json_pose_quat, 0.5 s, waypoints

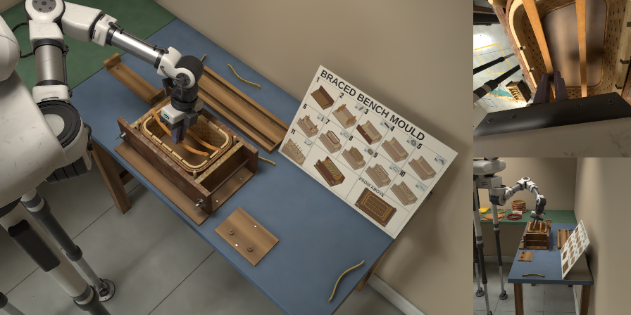R 531 47 138, -28 -6 -96, 93 21 -29, 10. Base. Camera 219 -701 1264, 30 45 -84, 82 -57 -1
{"arm": {"position": [0.531, 0.047, 0.138], "rotation": [0.093, -0.620, -0.771, 0.113], "gripper": 0.010}, "base": [0.000, 0.000, 0.000]}

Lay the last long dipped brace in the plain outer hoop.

{"arm": {"position": [0.531, 0.047, 0.124], "rotation": [0.091, -0.620, -0.771, 0.112], "gripper": 0.000}}
